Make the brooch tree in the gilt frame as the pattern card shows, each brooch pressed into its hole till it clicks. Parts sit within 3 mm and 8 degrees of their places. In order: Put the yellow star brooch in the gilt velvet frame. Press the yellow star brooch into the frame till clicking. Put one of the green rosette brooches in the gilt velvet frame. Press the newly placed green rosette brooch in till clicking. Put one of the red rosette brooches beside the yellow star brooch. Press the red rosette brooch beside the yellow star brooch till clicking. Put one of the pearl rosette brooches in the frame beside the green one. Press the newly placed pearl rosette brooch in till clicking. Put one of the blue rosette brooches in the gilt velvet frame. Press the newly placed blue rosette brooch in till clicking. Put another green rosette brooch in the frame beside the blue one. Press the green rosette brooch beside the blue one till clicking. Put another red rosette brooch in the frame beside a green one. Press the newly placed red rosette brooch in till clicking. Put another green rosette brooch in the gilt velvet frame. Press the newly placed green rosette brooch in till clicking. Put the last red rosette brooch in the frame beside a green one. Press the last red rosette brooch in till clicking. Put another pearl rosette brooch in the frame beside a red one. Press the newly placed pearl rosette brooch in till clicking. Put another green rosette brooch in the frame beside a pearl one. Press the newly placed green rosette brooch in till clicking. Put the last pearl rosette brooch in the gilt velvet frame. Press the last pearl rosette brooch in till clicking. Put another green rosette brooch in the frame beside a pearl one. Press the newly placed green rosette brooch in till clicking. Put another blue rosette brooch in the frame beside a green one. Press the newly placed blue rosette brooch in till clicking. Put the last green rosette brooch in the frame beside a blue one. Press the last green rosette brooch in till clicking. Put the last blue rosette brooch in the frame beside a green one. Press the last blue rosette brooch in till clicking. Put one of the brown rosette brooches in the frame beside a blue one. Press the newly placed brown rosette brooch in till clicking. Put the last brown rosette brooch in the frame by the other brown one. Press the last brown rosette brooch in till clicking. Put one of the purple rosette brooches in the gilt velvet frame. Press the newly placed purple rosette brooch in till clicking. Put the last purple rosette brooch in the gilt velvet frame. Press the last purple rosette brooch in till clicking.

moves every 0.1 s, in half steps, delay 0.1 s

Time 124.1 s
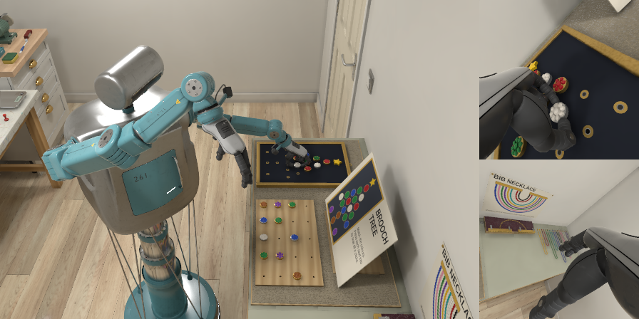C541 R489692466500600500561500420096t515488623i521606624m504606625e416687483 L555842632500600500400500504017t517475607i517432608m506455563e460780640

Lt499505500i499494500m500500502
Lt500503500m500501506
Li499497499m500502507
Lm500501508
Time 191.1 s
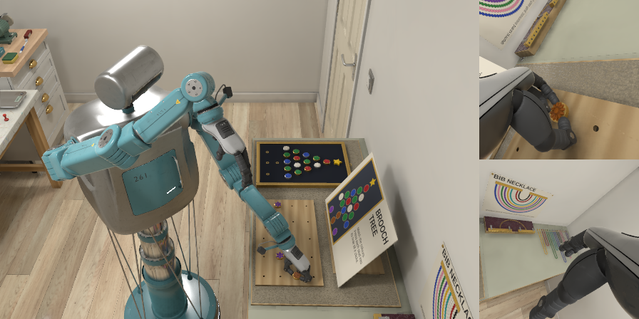C541 R489693466500600500561500420096t515488623i521606624m504606625e416687483 L540844489500600500420500560014t517474606i517434608m507456570e486792568

L500470500
L500468500t500496498m500500497
L500468504
L498474527500492500500
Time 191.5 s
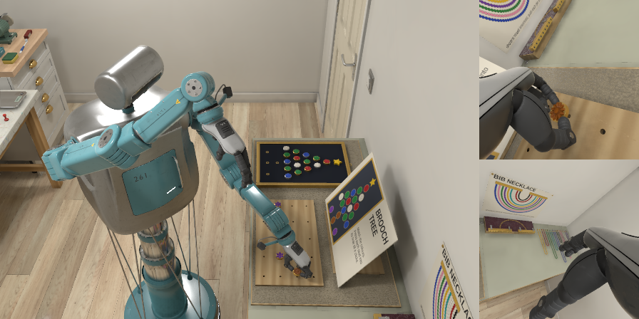C541 R489692466500600500561500420096t515488623i521606624m504606625e416687483 L540838489500600500420500560014t517474607i517434608m507456567e487792569

L498482557499484502500m500500497
L496490584499478502500
L497496599500474500500
L495500605502470501500m500499498
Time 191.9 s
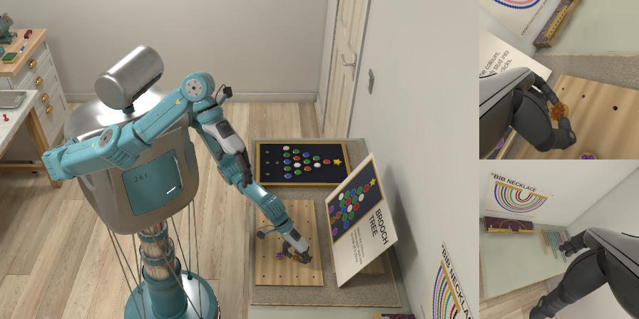C541 R489692466500600500561500420096t515488623i521606624m504606625e416687483 L539834503500600499413500550014t517474607i517434608m507456564e484795577

L495502605502470501500
L496502607502470501500
L496502607500470500500
L496500607500470500500
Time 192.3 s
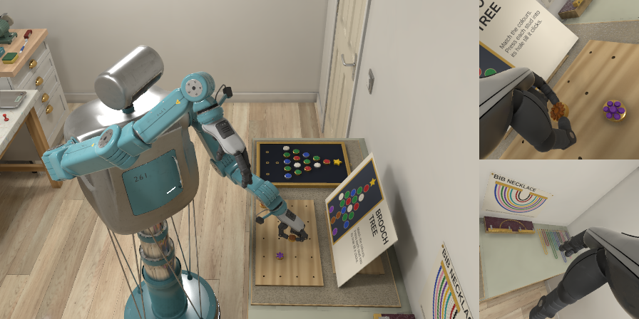C541 R489693466500600500561500420096t515488623i521606624m504606625e416687483 L538834526500600499404500529015t517474607i517434608m507455562e477798593

L495500605502470501500e465496564
L495502605502470501500
L497502606502472501500
L496502607502472501500
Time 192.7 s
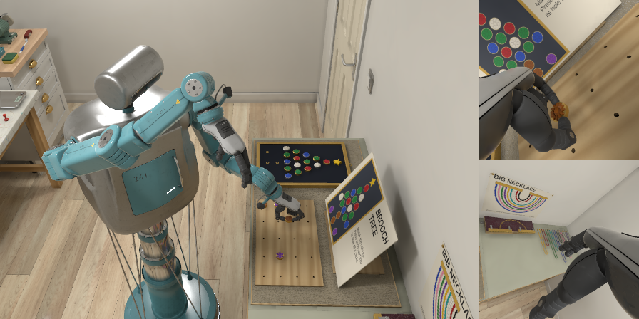C541 R489693466500600500561500420096t515488623i521606624m504606625e416687482 L537834549500600499400500507015t517474607i517434608m507455562e468798607

L494500607502470501500
L495500605502470501500
L495502605503470499500
L495502605501470498500
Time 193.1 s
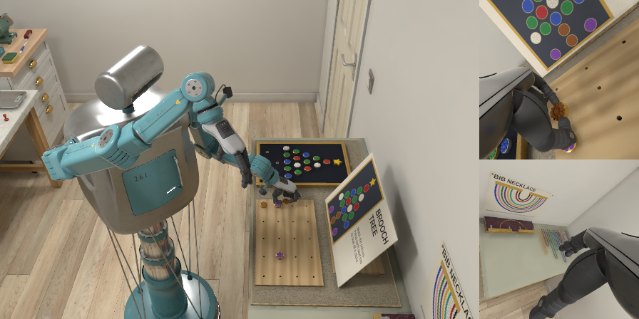C541 R489693466500600500561500420096t515488623i521606624m504606625e416687482 L536834572500600499401500485015t517474607i517434608m507455562e459795617

L495500605500470500500e464482538
L497500606502472501500
L496502607502472501500e475476540
L494502607500470500500e480468548
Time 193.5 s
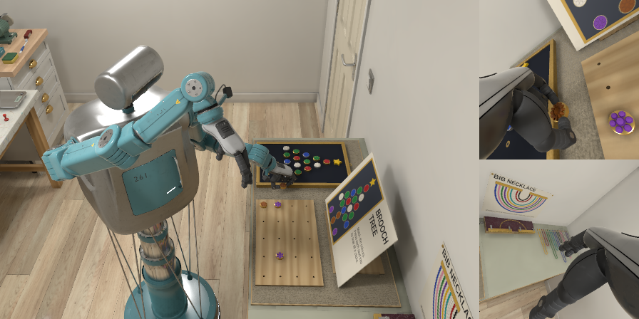C541 R489692466500600500561500420096t515488623i521606624m504606625e416687483 L535834595500600500407500464015t517474607i517434608m507455562e451791625

L495500605500470500500e482468542
L497500606502470501500e481476527
L497500606502470501500e480484518
L495502605500472500500e482486515
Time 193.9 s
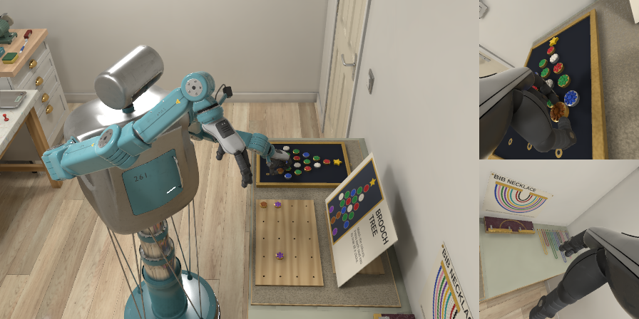C541 R489692466500600500561500420096t515488623i521606624m504606625e416687482 L534834618500600500417499444015t517474607i517434608m507455562e446785633

L494504600500472500500e487488512
L496504580502478501500
L499506555503484499500
L500504528
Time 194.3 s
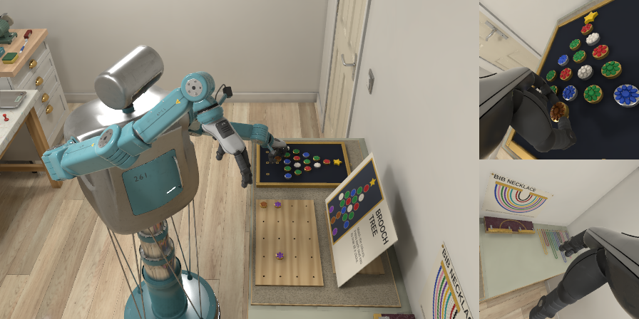C541 R489692466500600500561500420096t515488623i521606624m504606625e416687483 L533835638500600499428499430015t517474607i517434608m507455562e444783636

hold
hold
hold
L499512497e503498503
L499522497e504494508
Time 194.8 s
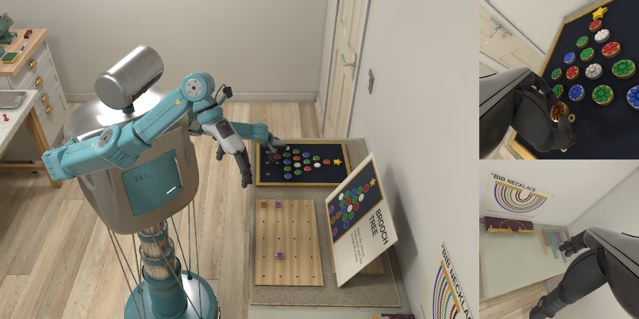C541 R489692466500600500561500420096t515488623i521606624m504606625e416687483 L533836640500600500430500429015t517474607i517434608m507455562e443783636

L500524500e505494508
L500522500e506494507
L500518500t499496498
L500514500
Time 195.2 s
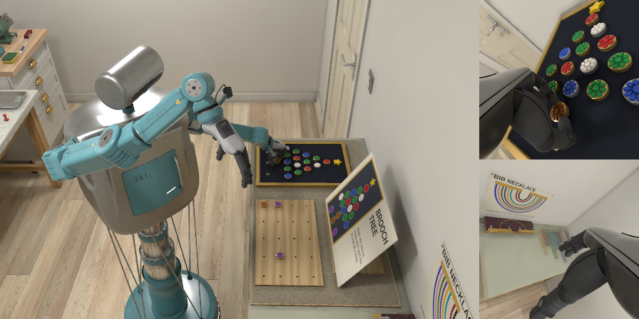C541 R489692466500600500561500420096t515488623i521606624m504606625e416687483 L533841640500600500430500429015t517474607i517434608m507455562e444781638

hold
hold
L498500499
hold
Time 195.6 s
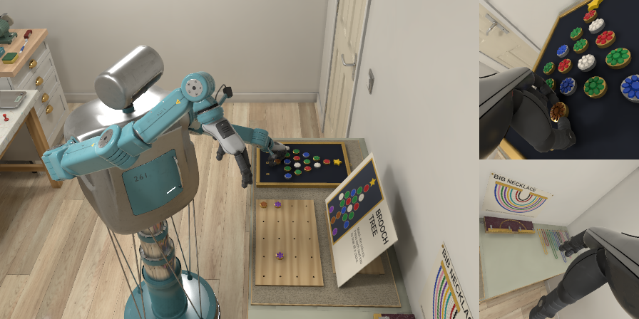C541 R489693466500600500561500420096t515488623i521606624m504606625e416687482 L533842640500600500430500429015t517474607i517434608m507455562e444782637

Lt499497499i501506498
Lt500499499i501502499
Lt500501500i500499500
Lt500502500
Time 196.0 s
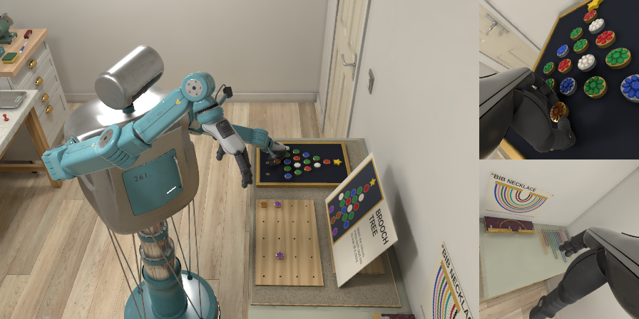C541 R489693466500600500561500420096t515488623i521606624m504606625e416687482 L533842640500600500430500429015t517474607i517434608m507455562e444782637

Lt500503500i500498500
Lt500503500i500498500
Lt499505500i499494500m500501502
Lt500503500m500501506
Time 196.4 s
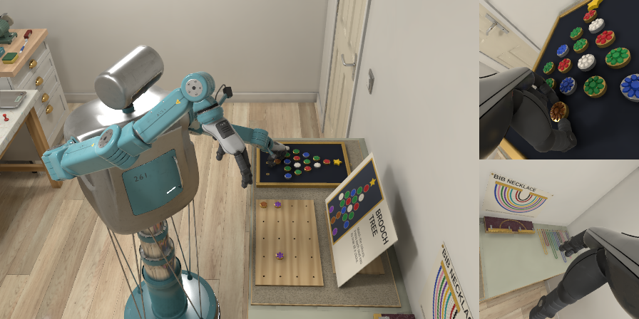C541 R489692466500600500561500420096t515488623i521606624m504606625e416687482 L533842640500600500430500429019t517477607i517431608m507455562e444782637

hold
Li500499500m500500506
Lm500500506
L500492500i500501499m500500505
